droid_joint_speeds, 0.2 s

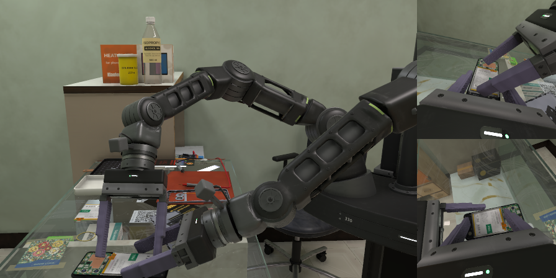R joints 41 46 48 73 -32 48 -40, 706 -267 33, 44 37 -82, 64 -77 0, 89. L joints -34 65 -12 74 123 19 40, 697 -260 16, 58 -70 -42, -77 -64 0, 73. Torso joints 567. Camera 1002 197 367, -71 -66 -24, -68 73 0

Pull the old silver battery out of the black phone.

[0.01, -0.02, -0.05, 0.10, -0.04, -0.13, 0.06, 0.19, 0.00, 0.00, 0.00, 0.00, 0.00, 0.00, 0.00, 0.47, 0.000]
